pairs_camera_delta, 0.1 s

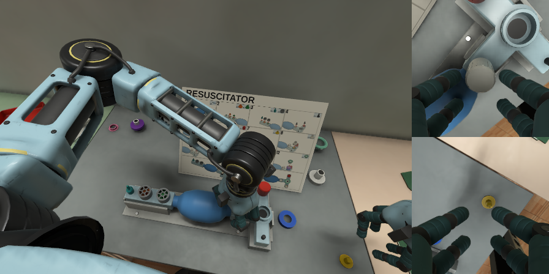R 355 213 410, 0 64 77, 32 73 -60, 23, tips 19 -20 131, 19 20 131, -19 20 131, -19 -20 131. L 68 175 485, 0 64 77, 52 66 -54, 39, tips 19 27 131, 19 -28 131, -19 -27 131, -19 27 131. Base. Camera 584, 0 -64 -77

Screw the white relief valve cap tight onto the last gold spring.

R: position x=+0 y=+0 z=+0 grip=+1 thumb thumb_x=+0 thumb_y=+0 thumb_z=+0 index index_x=+0 index_y=+0 index_z=+0 middle middle_x=+0 middle_y=+0 middle_z=+0 ring ring_x=+0 ring_y=+0 ring_z=+0 | L: position x=+9 y=+6 z=-4 rotation rx=+0.0 ry=-22.6 rz=-27.3 grip=-1 thumb thumb_x=+0 thumb_y=+0 thumb_z=+0 index index_x=+0 index_y=+0 index_z=+0 middle middle_x=+0 middle_y=+0 middle_z=+0 ring ring_x=+0 ring_y=+0 ring_z=+0 | base forward=+0 left=+0 turn_left=+0.0
